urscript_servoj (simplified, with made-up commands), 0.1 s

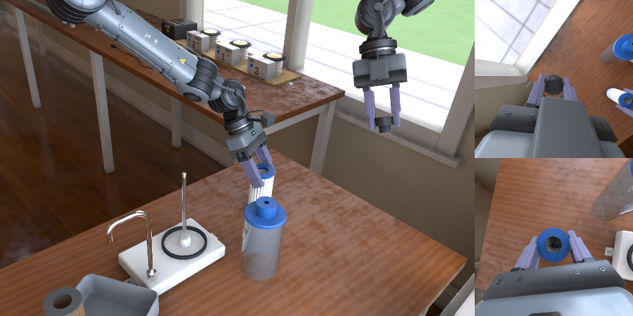R joints 42 4 -126 82 0 -39 -107, 220 130 910, 23 48 -85, 90 -44 -1, 55. L joints 70 80 -130 135 -4 -63 78, 309 344 1117, 50 17 -85, -24 -91 -33, 34. Torso joints 726. Base. Camera 1053 73 1470, -85 -1 -53, -5 100 6
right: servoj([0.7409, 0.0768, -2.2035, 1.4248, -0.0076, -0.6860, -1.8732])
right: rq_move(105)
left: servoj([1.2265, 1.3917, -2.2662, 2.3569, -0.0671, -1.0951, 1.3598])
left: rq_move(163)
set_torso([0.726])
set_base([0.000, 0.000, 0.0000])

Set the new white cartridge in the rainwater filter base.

right: servoj([0.7422, 0.0791, -2.2041, 1.4265, -0.0069, -0.6853, -1.8735])
right: rq_move(132)
left: rq_move(251)
set_base([0.000, 0.000, 0.0004])
